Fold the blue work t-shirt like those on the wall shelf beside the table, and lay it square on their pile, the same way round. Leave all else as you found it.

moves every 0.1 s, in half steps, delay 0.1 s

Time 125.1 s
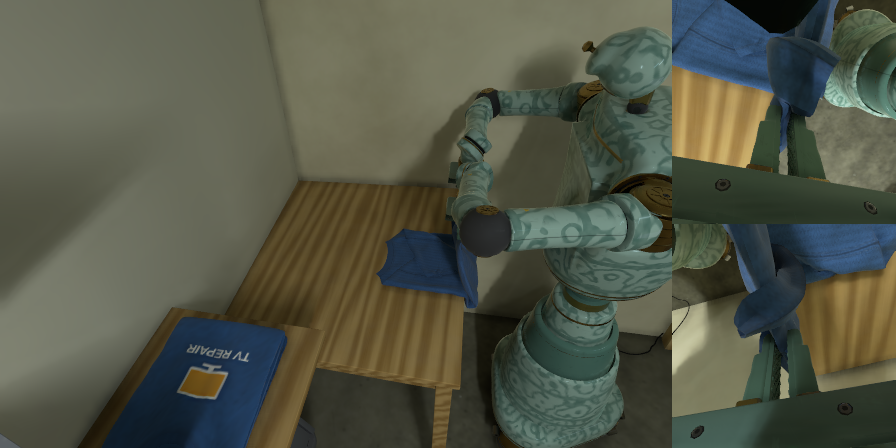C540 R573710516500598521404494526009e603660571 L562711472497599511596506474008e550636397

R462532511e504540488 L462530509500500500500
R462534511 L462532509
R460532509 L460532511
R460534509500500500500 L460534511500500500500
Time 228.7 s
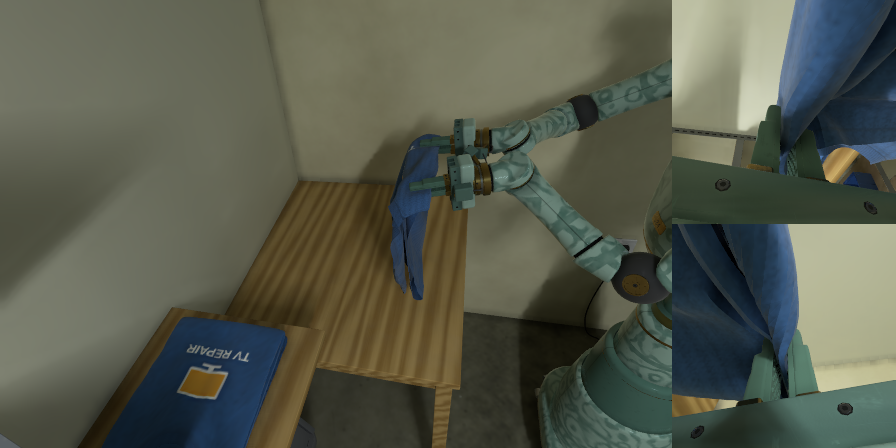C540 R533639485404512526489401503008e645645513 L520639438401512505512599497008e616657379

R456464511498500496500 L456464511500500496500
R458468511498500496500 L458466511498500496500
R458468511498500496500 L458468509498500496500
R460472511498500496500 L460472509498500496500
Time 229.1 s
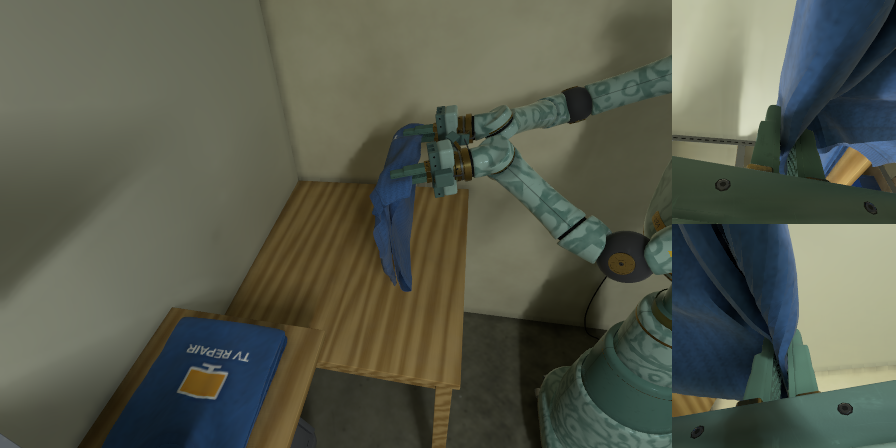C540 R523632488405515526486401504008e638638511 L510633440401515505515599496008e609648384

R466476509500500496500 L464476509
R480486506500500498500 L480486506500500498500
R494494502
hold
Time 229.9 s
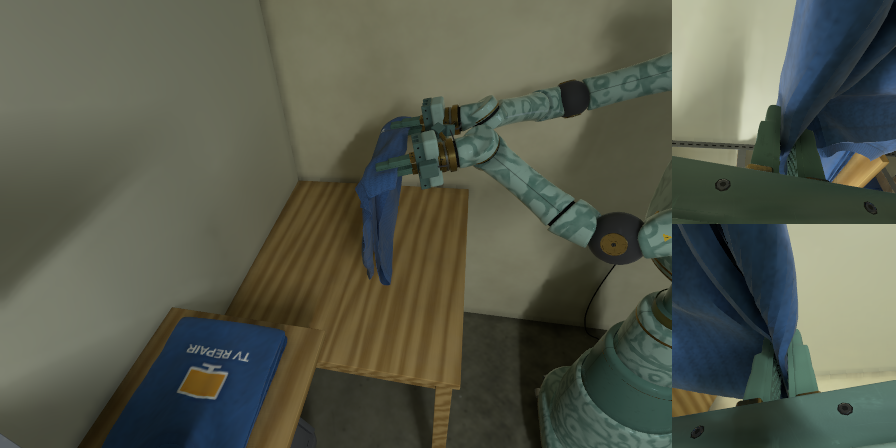C540 R517628490405517526483401505008e633632508 L504629442402517505517598496008e605639388

hold
hold
hold
hold
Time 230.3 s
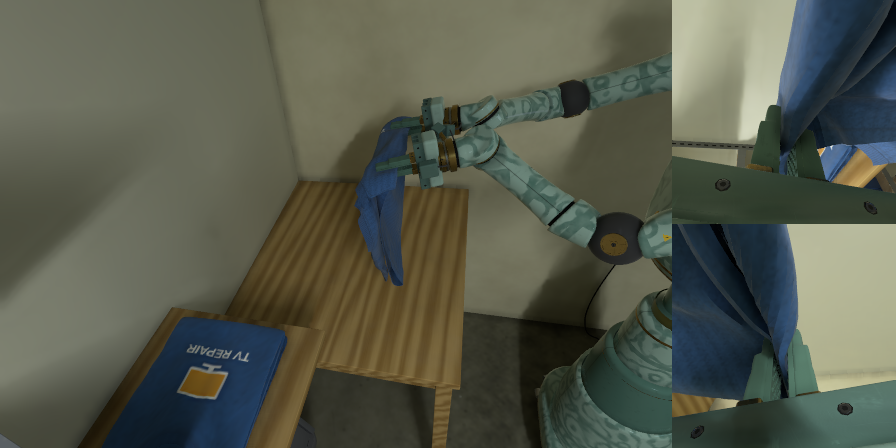C540 R517628490405517526484401505008e633632508 L504629442402517505517598496008e605639388

hold
hold
hold
hold
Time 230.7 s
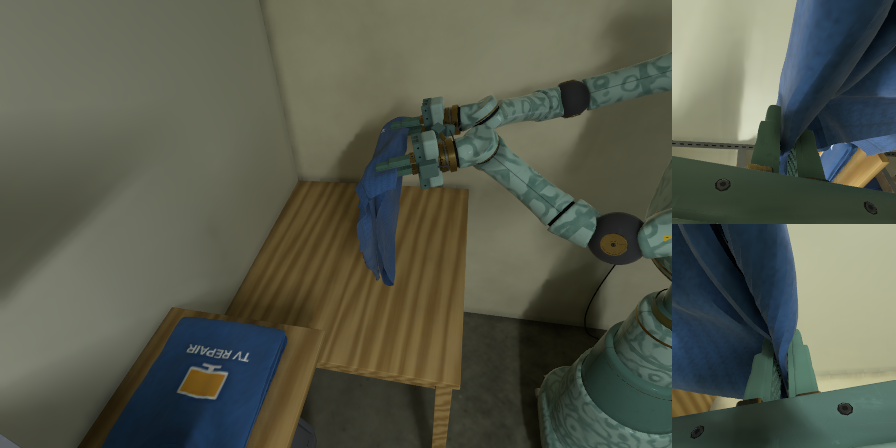C540 R517628490405517526483401505008e633632508 L504629442402517505517598496008e605639388

hold
hold
hold
hold
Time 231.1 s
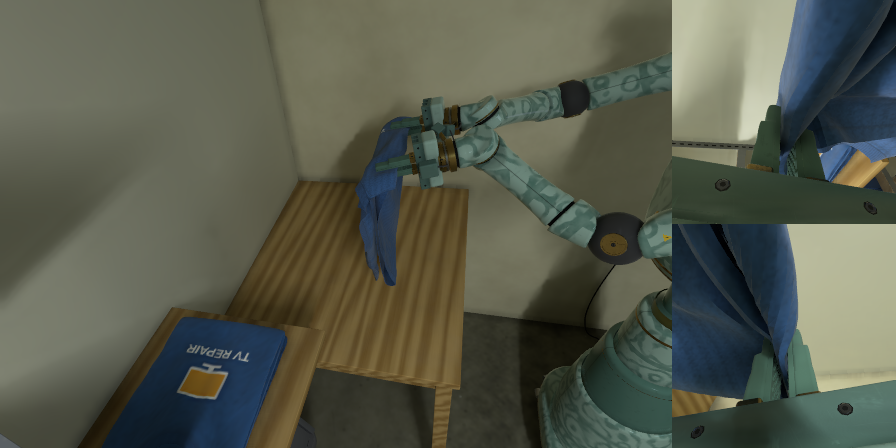C540 R517628490405517526483401505008e633632508 L504629442402517505517598496008e605639388

hold
hold
hold
hold
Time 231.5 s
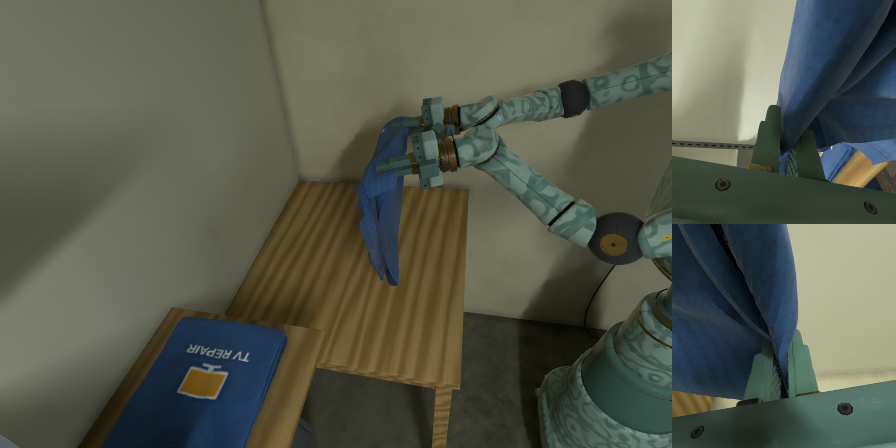C540 R517628490405517526484401505008e633632508 L504629442402517505517598496008e605639388

hold
hold
hold
hold
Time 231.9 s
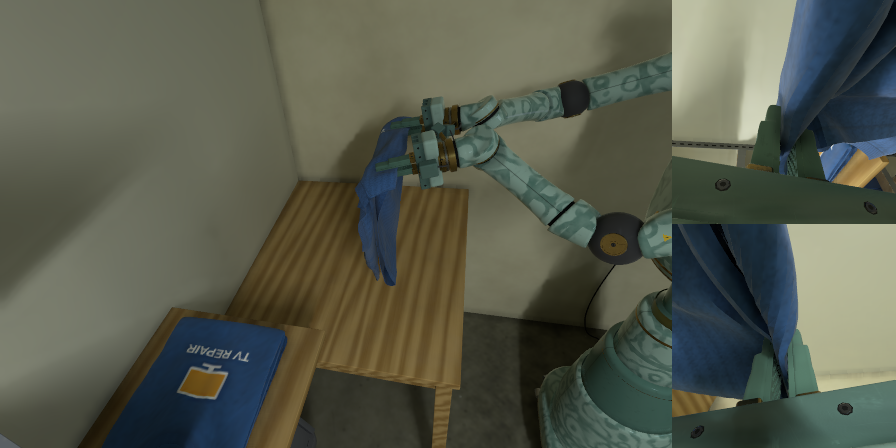C540 R517628490405517526483401505008e633632508 L504629442402517505517598496008e605639388

hold
hold
hold
hold
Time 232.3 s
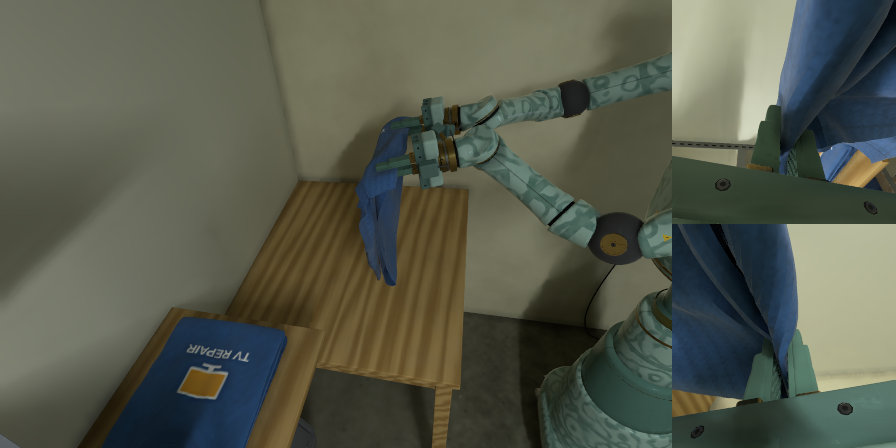C540 R517628490405517526483401505008e633632508 L504629442402517505517598496008e605639388

hold
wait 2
B501501500
B504501500
L500498498 B507502500
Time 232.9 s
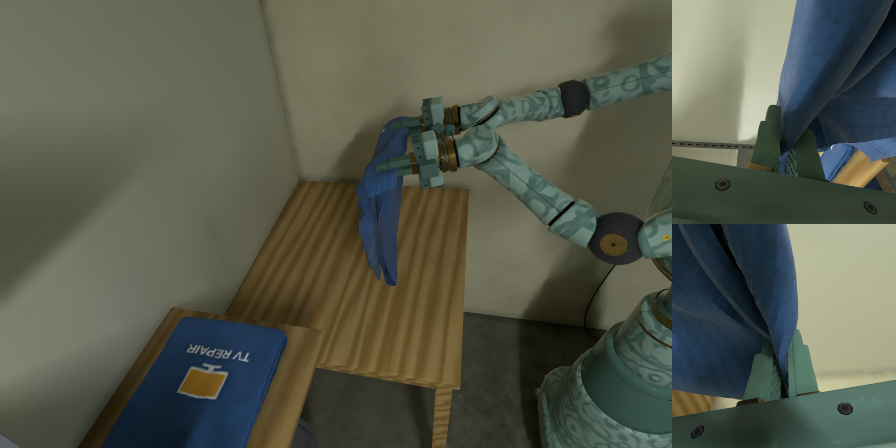C540 R517628490405517526484401505008e633632508 L504629442402517505517598496008e605639388

B510503500
B513505500
B516506500
B518506500
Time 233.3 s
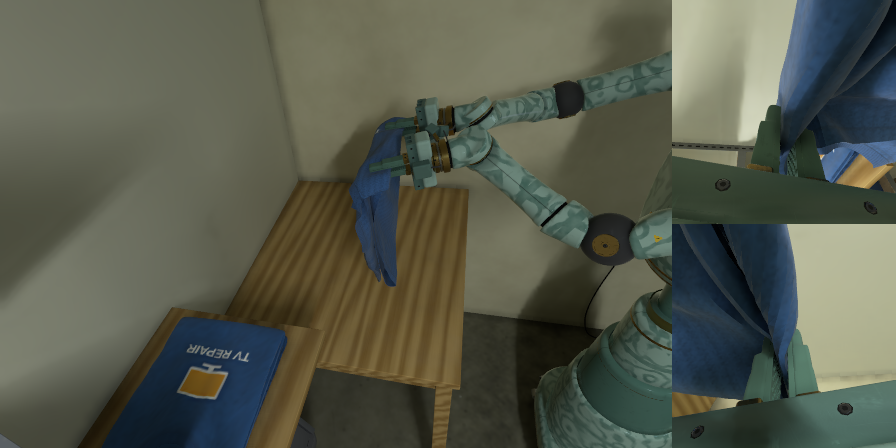C540 R513628489405517526484401505008e629632508 L500629442402517505517598496008e600639388

B520506499
B522507499
B523508500
B524509500
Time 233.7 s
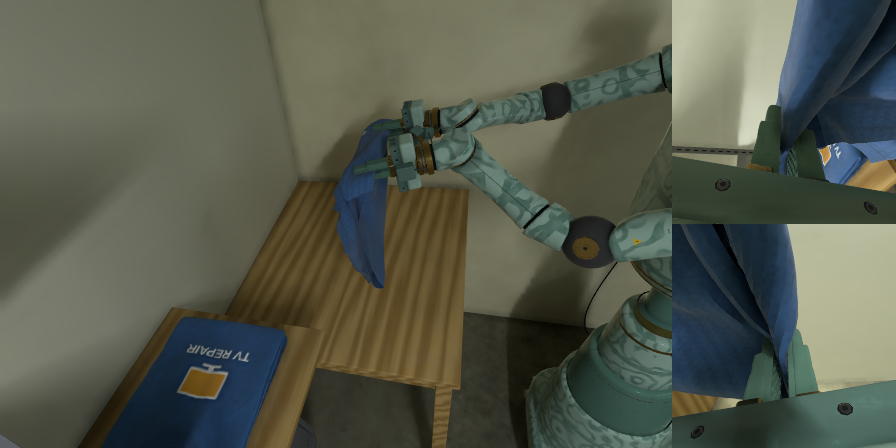C540 R504628489405517526484401505008e620632507 L491629441402517505517598496008e592639387

B525509500
B525508499
B525508500
B525508500
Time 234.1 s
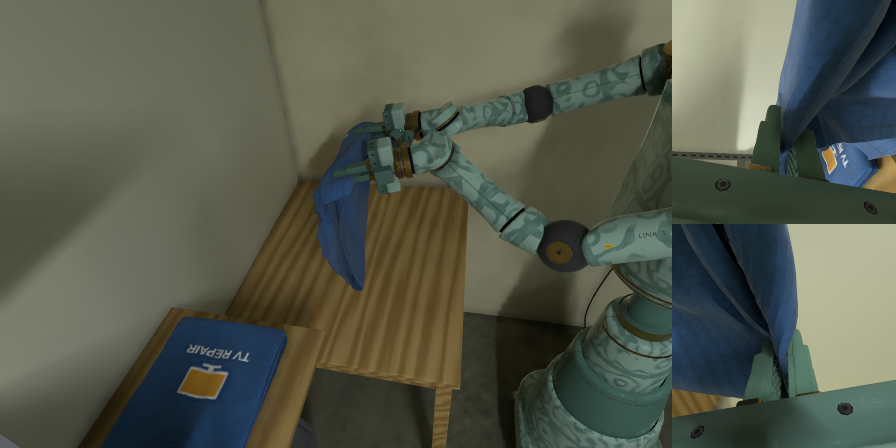C540 R493628488405517526483401504008e609632507 L480629440402517505517598496008e581639386

B524508500
B523508499
B522508499
B520507500
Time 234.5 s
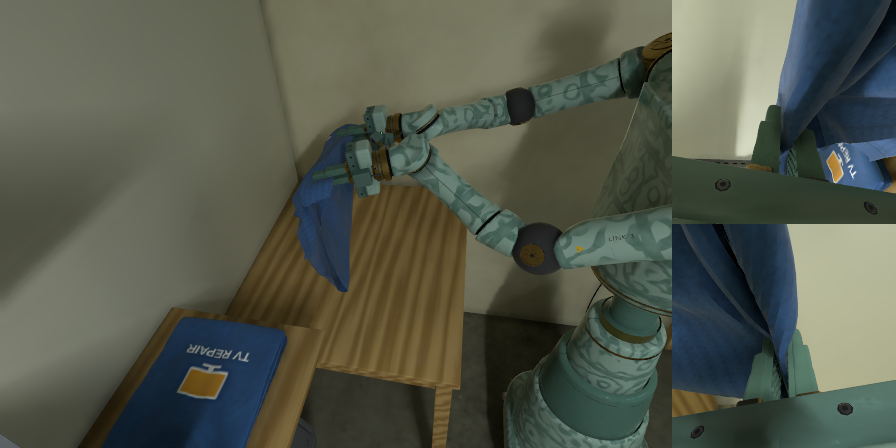C540 R482628488405517526483401505008e599632506 L469629440402517505517598496008e570639386

B518506500
B515505500
B513505500
B510504500
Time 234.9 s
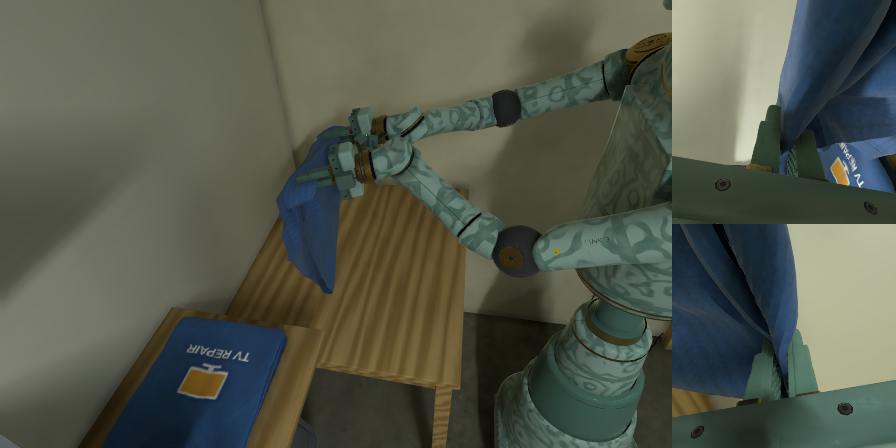C540 R474628487405517526483401505008e591632505 L461629440402517505517598496008e562639385

B507502500
B504501500
hold
hold
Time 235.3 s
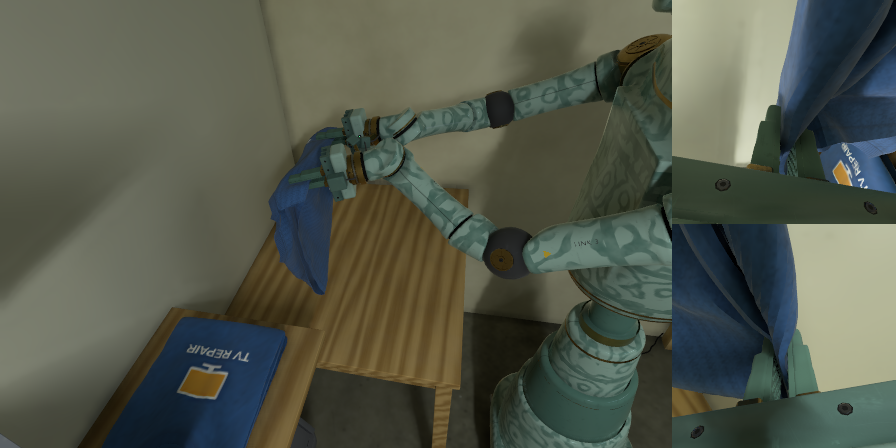C540 R471628487405517526483401505008e587632505 L458629439402517505517598496008e558639385

hold
hold
hold
hold
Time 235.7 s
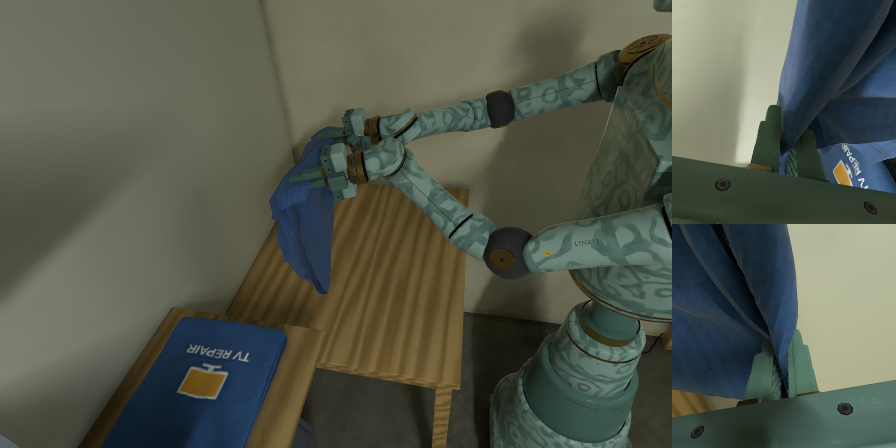C540 R471628487405517526484401505008e587632505 L458629439402517505517598496008e558639385

hold
hold
hold
R502504500e500514494 L502504500
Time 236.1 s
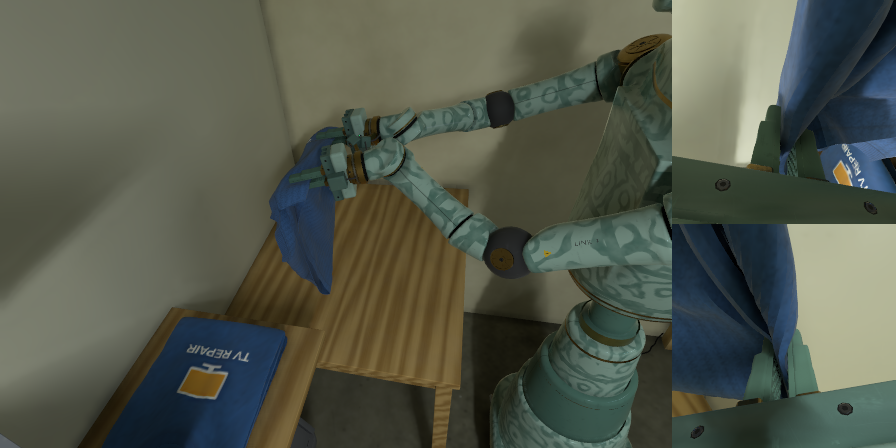C540 R471628487405517526484401505008e587632505 L458629439402517505517598496008e558639385

R502518500e502538486 L502518500e506524508
R500536498e502560482 L500536500e510542514
R500550500e502570480 L500548500e512554514
R500554502e504572482 L500554500e510556510
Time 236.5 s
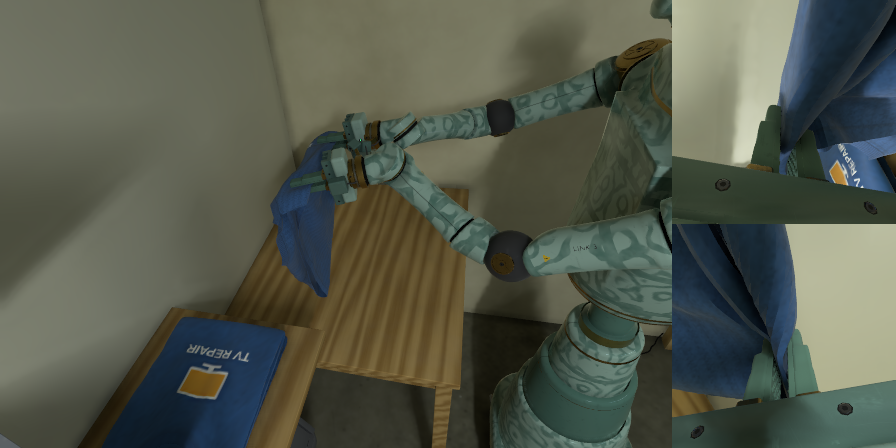C540 R471632487405517526483402505008e588639503 L458633439402517505517598496008e559644386

R502546500e502564486 L502546500e506552508
R502538498e500558488 L502540498e504548506
R502536500e498554488 L502536498e504548506
R502540500e500556488 L502538500e504548508
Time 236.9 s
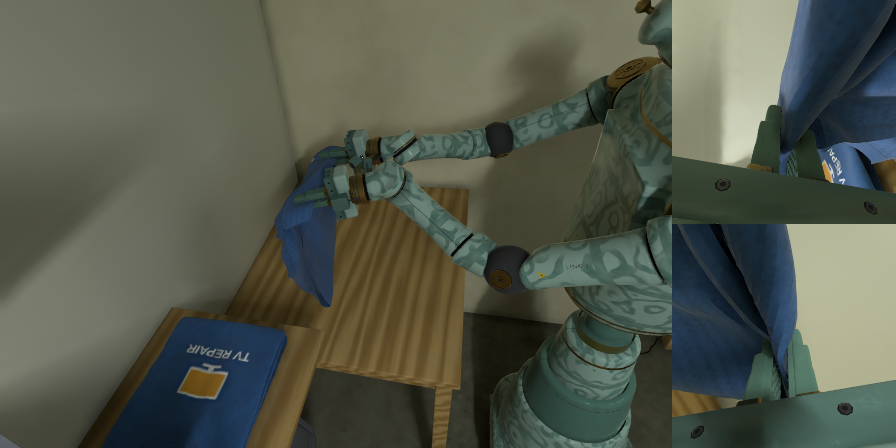C540 R471643487405517526483402505008e588653500 L458644439402517505517598496008e561655388

R502538500e500556488 L502536500e504548510
R502524498e496554486 L502526500e504546512
Re496534486 Le504526510
R502500500
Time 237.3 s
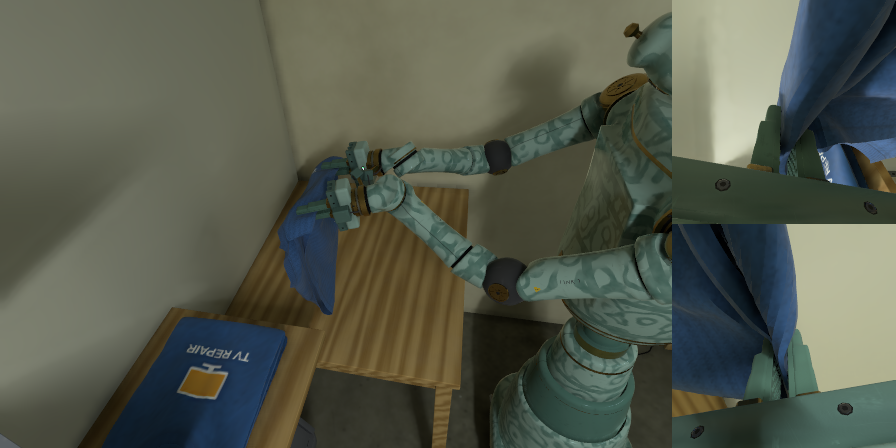C540 R471651487405517526483401505008e588665497 L458651439402517505517598496008e562665390

hold
hold
hold
hold
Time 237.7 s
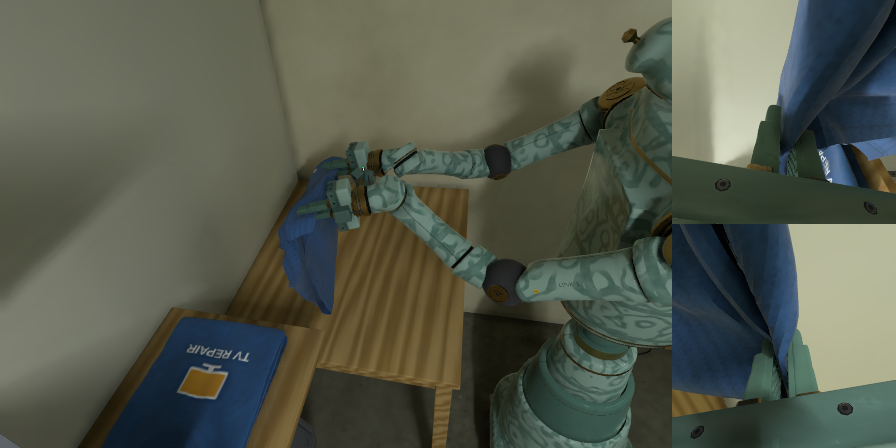C540 R471651487405517526484401505008e588666496 L458651439402517505517598496008e562666391

hold
hold
hold
hold
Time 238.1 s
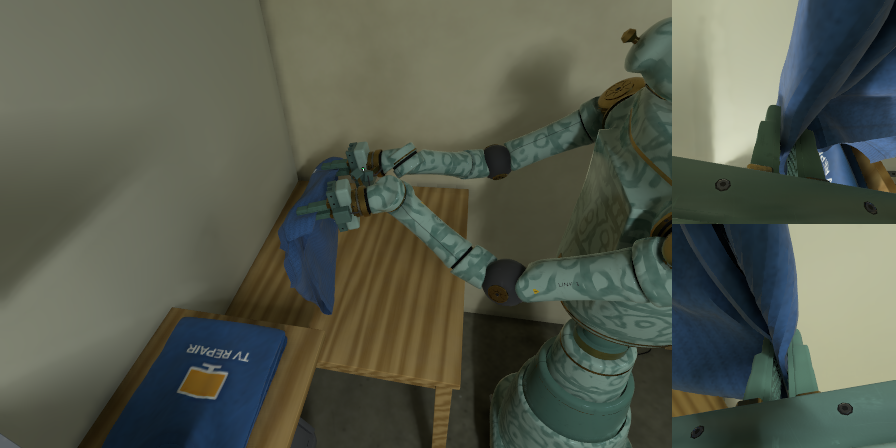C540 R471651487405517526484401505008e588666496 L458651439402517505517598495008e562666391

hold
hold
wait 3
R478500506 L478502506
R456504511 L458506511
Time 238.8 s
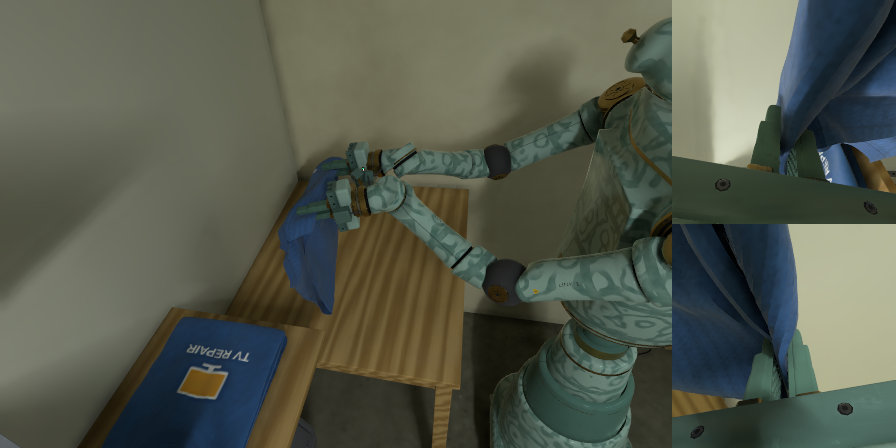C540 R471651487405517526484401505008e588666496 L458651439402517505517598495008e562666391

R452508513 L454510511
R462514511 L466514507
R482516506 L486520504
R500522500 L504528500
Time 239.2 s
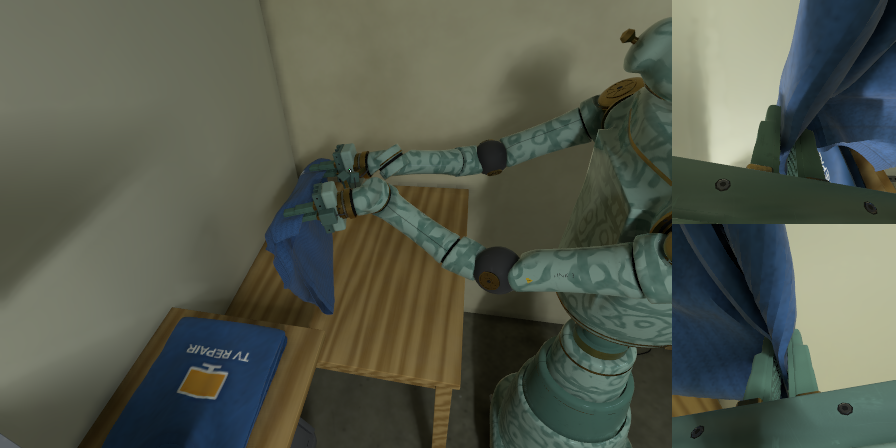C540 R461653490405517526484401505008e582660493 L449654442402517505517598496008e557657393

R512536496 L514540496
R518546494 L518546494
R522548494 L522548494
R526550494500500498500 L526548494
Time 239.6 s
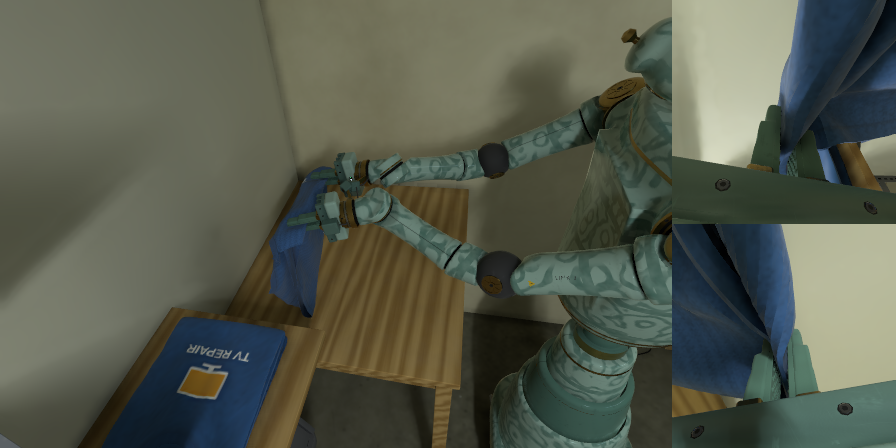C540 R463660489405517526484401505008e585663493 L451662441402517505517598495008e559662391

R528546492 L528546492
R530542492500500498500 L530542490500500498500
R532542491500500498500 L532540491
R536540491500500498500 L536538491498500498500
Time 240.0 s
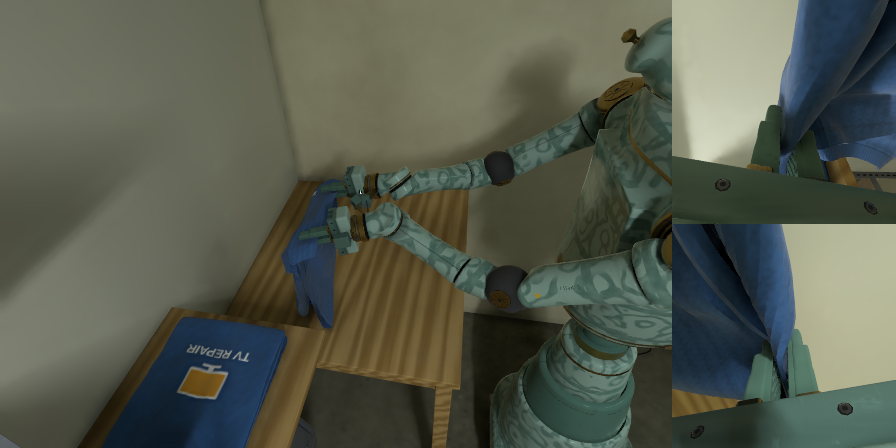C540 R469671488405519526482402505008e591672494 L457673439402518505518598495008e565672388

R538538491498500498500 L538538491498500496500
R540538491498500498500 L540538489
R542538489500500498500 L542538489500500498500
R544538487500500496500 L544540489500500498500
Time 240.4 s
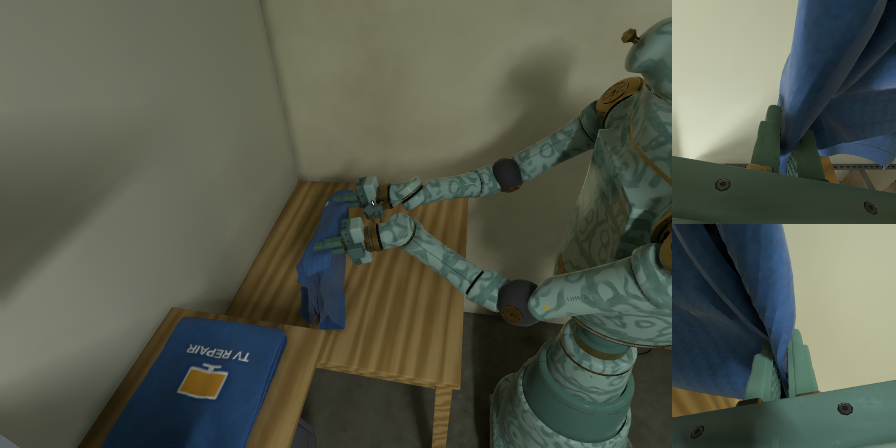C540 R476679486405520526481402506008e597677494 L464680438402520505520598495008e570678386

R546538487 L544538489
R546538487500500498500 L546538487498498496500
R546538489500500498500 L546540487
R546540489498500496500 L544540489500500496500
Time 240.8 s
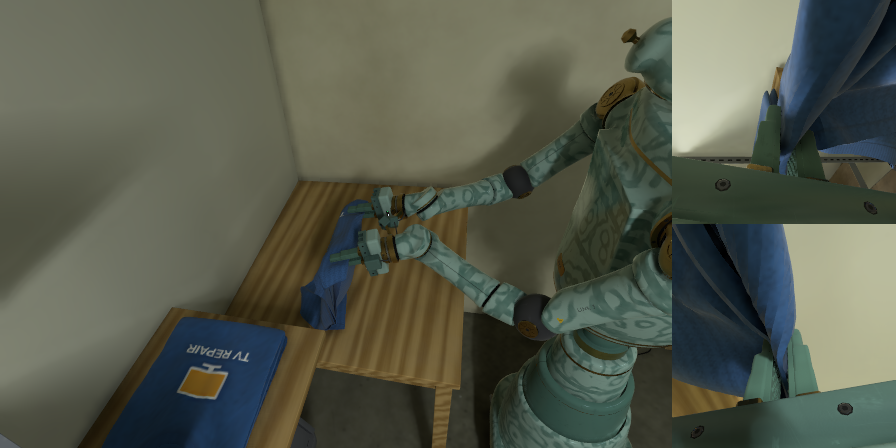C540 R487688483406522526478403506008e607686495 L475689435403523504522597494008e580687382

R544540489498500496500 L542542489
R542542487498500496500 L542542489498500496500
R542542489500500496500 L542544489498500496500
R542542489500500494500e532514503 L540542489498500494500
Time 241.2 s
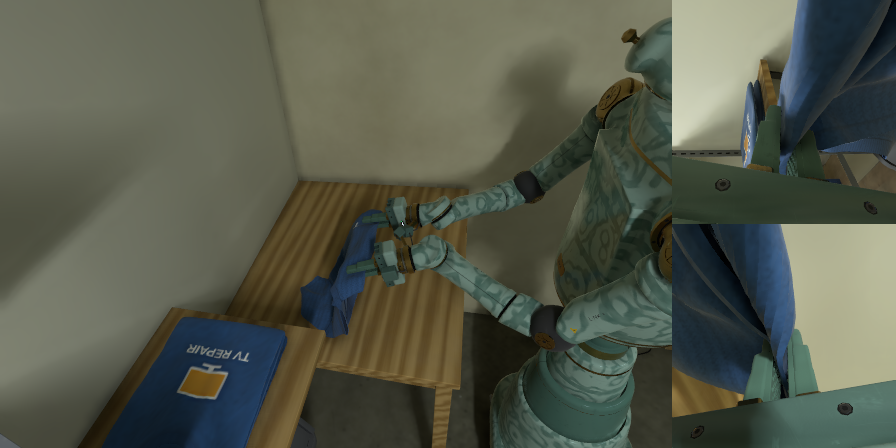C540 R495696481407525525476403507008e613689494 L483697433403525505524597493008e586691379

R542544489498500494500 L540544489498500494500
R540544489498500494500 L540542491500500494500
R540542489498500496500 L542542491500500494500
R542542489498500494500 L542542489498500494500
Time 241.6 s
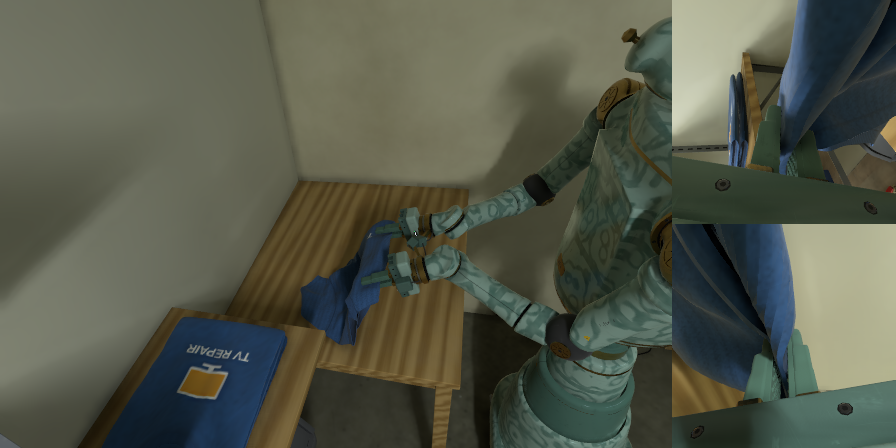C540 R504707478408529525472404508008e623693494 L493708430404529505529596493008e595695375

R542542489498500494500 L540542489
R540542489498500494500 L538542489498500496500
R540544489498500494500 L540544489498500494500
R540542489498500494500 L540544489498500494500
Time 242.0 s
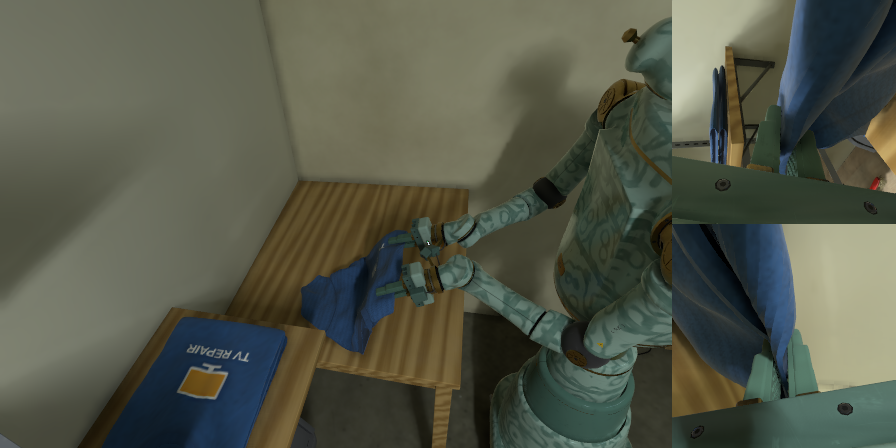C540 R512714476409533525468406509008e628695493 L500716428405532504531595491008e600697372

R540542489 L540542491498500494500e524508484
R540542489500500494500 L538542491498500494500e522508484
R540542489498500492500 L538542489498498492500e524506488
R538540491498500492500 L538542489498500490500
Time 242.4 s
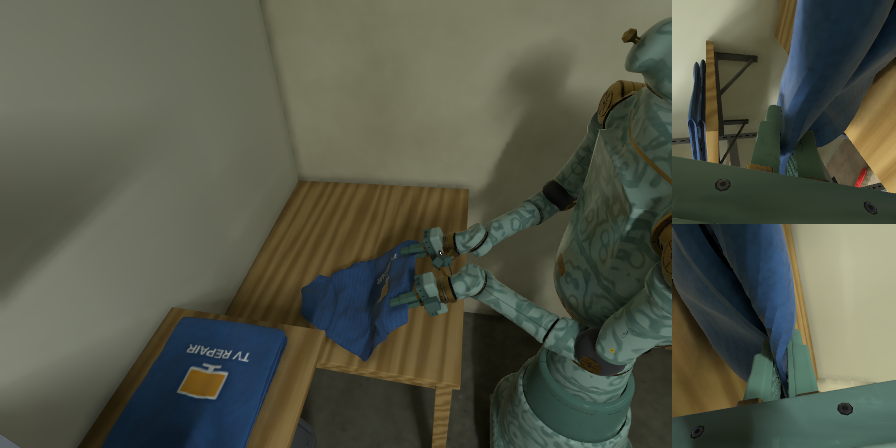C540 R520724474410537524465407510008e635697492 L509725426407536504535593490008e606699369

R538540491498500490500 L536540491498500490500
R536542491498500490500 L536542491498500490500
R536540491496500490500 L536540491498500490500
R536540491496500490500 L536542491496500490500e514502488
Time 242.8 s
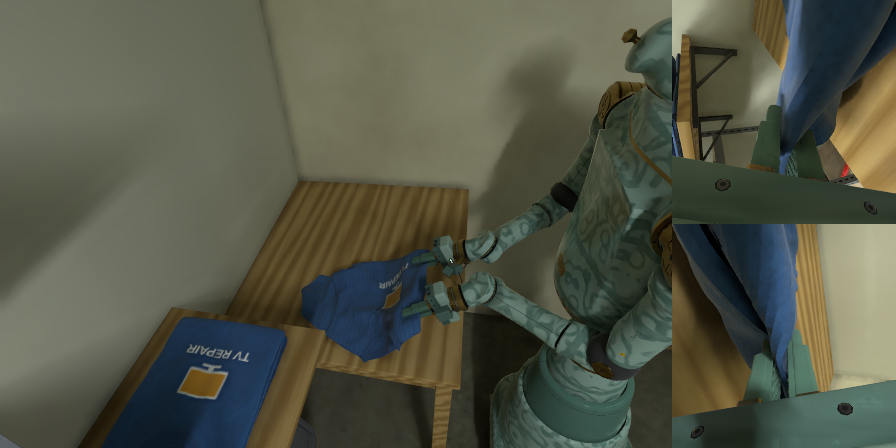C540 R528732472413543524459410511008e641698491 L516733424409542503541590489008e611700367

R534538491498500490500 L534538491496500490500e510502488
R534540491498500490500 L534540491498500490500
R534536491496500490500e514502500 L532538491498500490500
R534536491496500490500e514500500 L532534491496500490500
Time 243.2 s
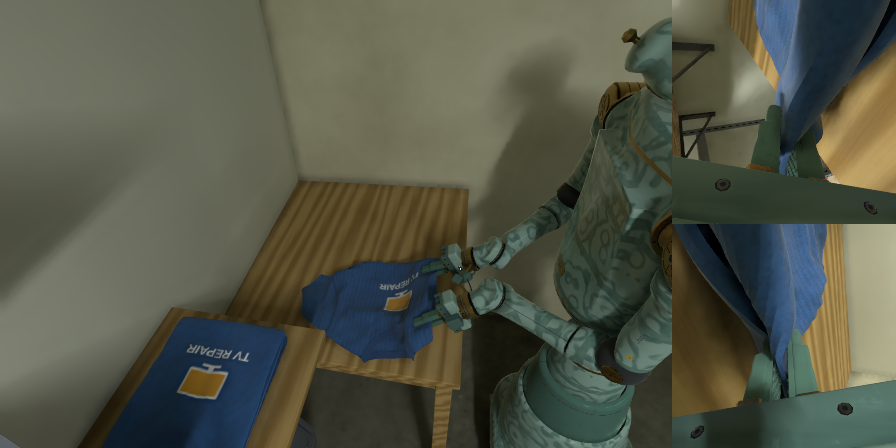C540 R535741470416549523452413513008e645699490 L524742422413548502548587487008e615700365

R534534491498500490500e514500498 L534534491496500488500
R534534491498500488500 L534534493498500488500
R534532491496500486500 L532532491498500488500
R532530491496500486500 L532530491496500488500
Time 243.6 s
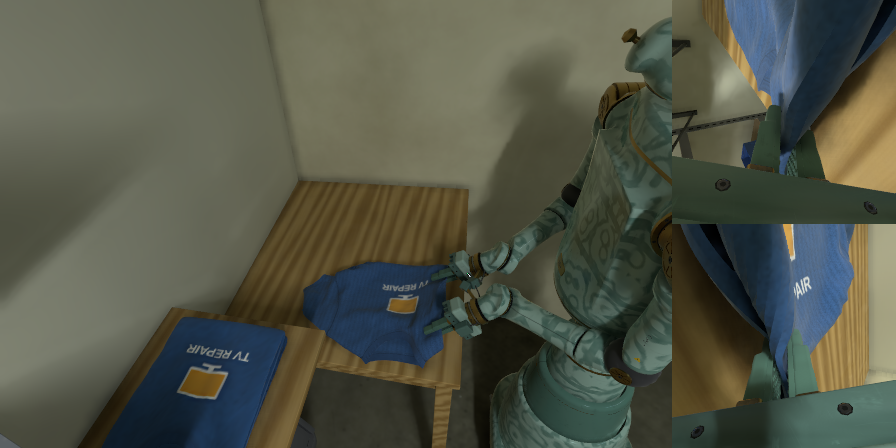C540 R543749468420556522446417514008e648699490 L531750420416555501554583486008e618700364

R532528493496500488500 L530528492496500488500
R530526492496500488500 L530526492496500488500e506500494
R520516494 L518516494498500492500e500502492
L506506498e498502496
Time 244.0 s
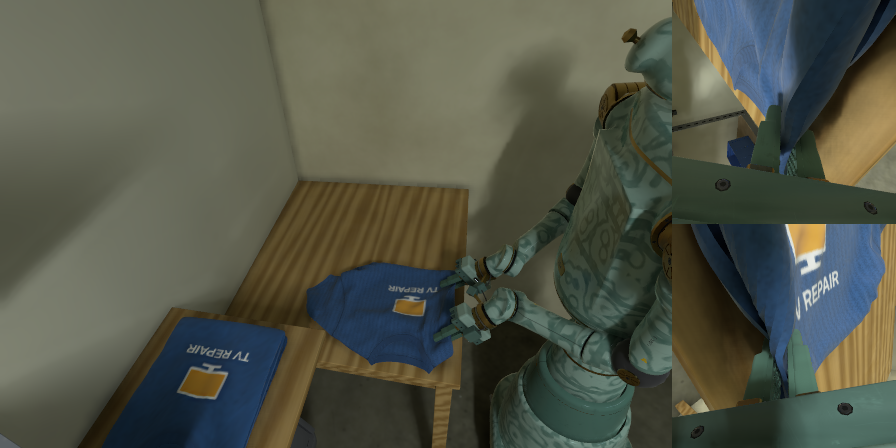C540 R549755466425563520439423516008e651699490 L537756418421562500561577484008e621700363

hold
hold
hold
hold
R500498500500500500510 L500500500500500500505
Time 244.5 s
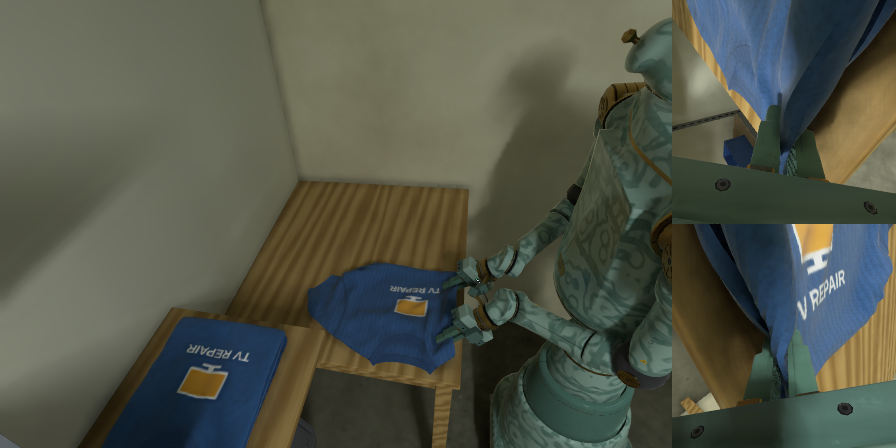C540 R550756466426564520438423517008e651699489 L538756418422563500562577483008e621701362

hold
R500500500
hold
R500500500500500500518 L500498500500500500513
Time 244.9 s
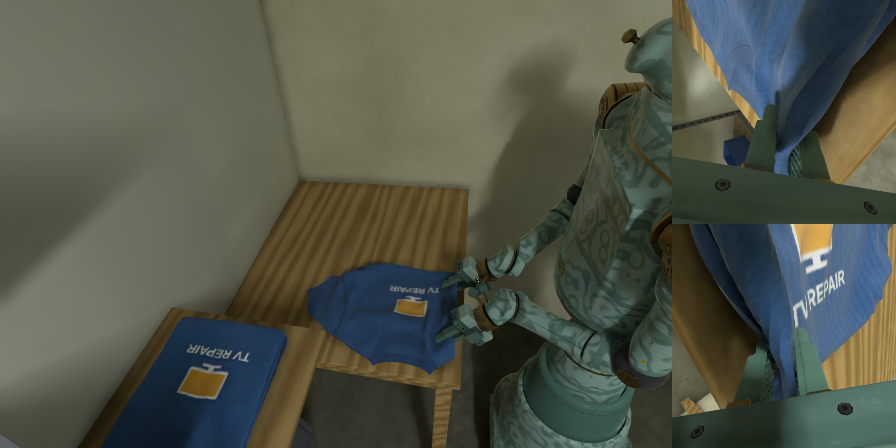C540 R550756466426564520438423517018e651699490 L538757418422563500562577483013e621701362

hold
hold
hold
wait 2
R504498498 L502498498
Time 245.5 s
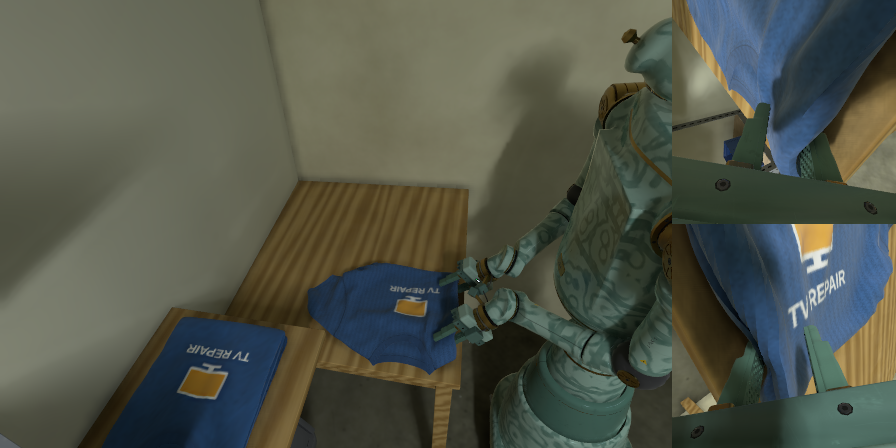C540 R550756466426564520438423517036e651699490 L538756418422563500562577483026e621701362

R514496496 L506496494
R522494494 L508494490
R524494494 L508492490
R522494494 L508492490
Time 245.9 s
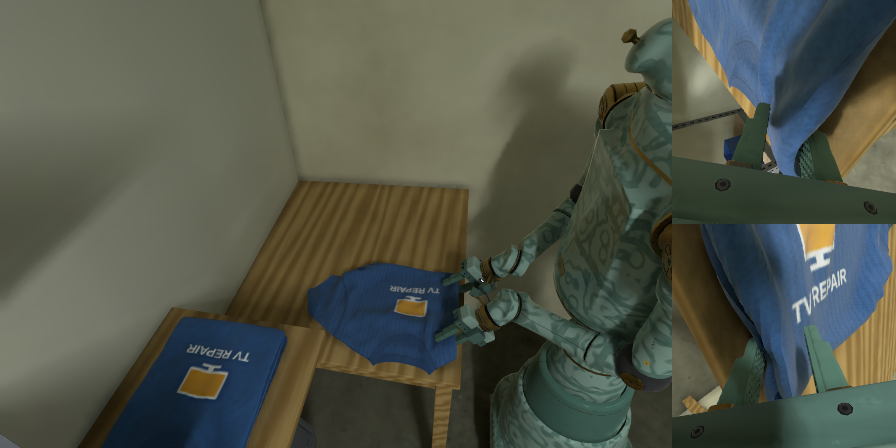C540 R554755465426564520438423517036e655699490 L539755416422563500562577483026e623701361

R522496494 L508494492
R524494492 L506494490
R524494492 L506492490
R522494492 L506494492
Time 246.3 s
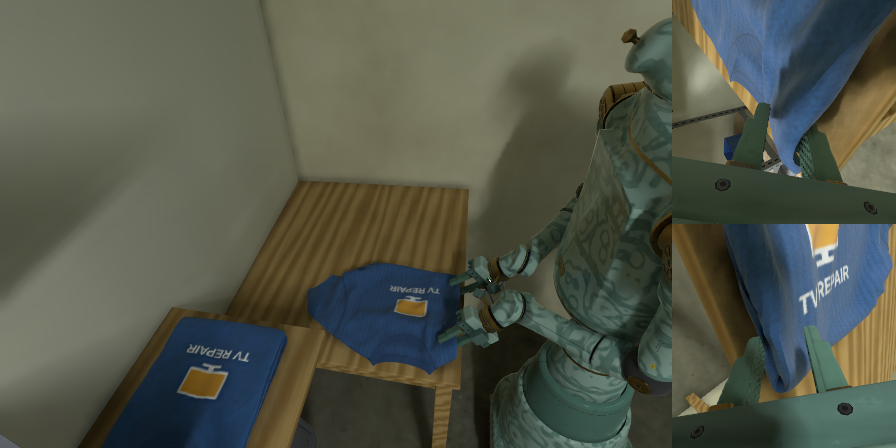C540 R559754463426564520438423517036e659698489 L541754414422563500562577483026e624701359

R522494494500500496500
R522492494500500494500 L500498500500500500491
R522492494498500494500
R522490494498502494500 L500498500500500500492
